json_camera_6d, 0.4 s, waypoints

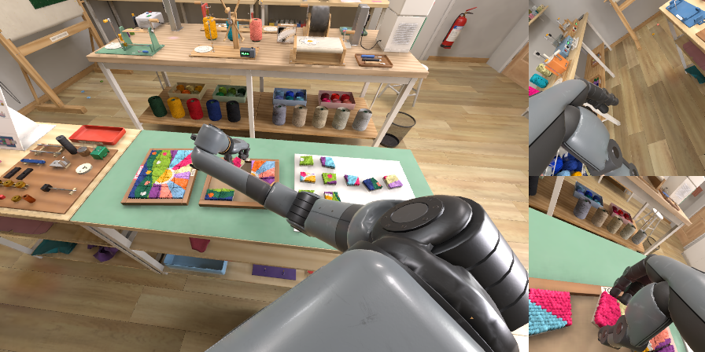R -106 -61 792, 2 63 77, 58 -63 51, 42, tips 17 16 124, 26 75 125, 6 75 125, -14 43 56. L -633 170 278, 0 64 77, 99 -11 10, 96, tips 17 13 122, 29 -106 123, 6 -107 125, -18 -107 121. Base. Head -31 50. Camera 631, 0 -64 -77
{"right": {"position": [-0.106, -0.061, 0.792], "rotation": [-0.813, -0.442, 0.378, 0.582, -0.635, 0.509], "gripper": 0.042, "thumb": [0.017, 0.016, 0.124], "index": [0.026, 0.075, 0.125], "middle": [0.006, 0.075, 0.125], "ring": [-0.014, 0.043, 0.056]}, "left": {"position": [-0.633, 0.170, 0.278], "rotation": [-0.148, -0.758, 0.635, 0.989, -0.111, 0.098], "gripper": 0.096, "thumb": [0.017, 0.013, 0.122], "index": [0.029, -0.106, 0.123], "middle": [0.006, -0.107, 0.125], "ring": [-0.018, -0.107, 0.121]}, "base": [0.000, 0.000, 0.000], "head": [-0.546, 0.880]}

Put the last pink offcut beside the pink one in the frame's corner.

{"right": {"position": [0.045, -0.035, 0.762], "rotation": [-0.891, -0.300, 0.341, 0.443, -0.740, 0.507], "gripper": 0.028, "thumb": [0.016, 0.027, 0.122], "index": [0.026, 0.070, 0.124], "middle": [0.006, 0.069, 0.124], "ring": [-0.013, 0.043, 0.057]}, "left": {"position": [-0.632, 0.170, 0.278], "rotation": [-0.148, -0.758, 0.635, 0.989, -0.111, 0.098], "gripper": 0.096, "thumb": [0.017, 0.013, 0.122], "index": [0.029, -0.106, 0.123], "middle": [0.006, -0.107, 0.125], "ring": [-0.018, -0.107, 0.121]}, "base": [0.000, 0.000, 0.000], "head": [-0.545, 0.879]}
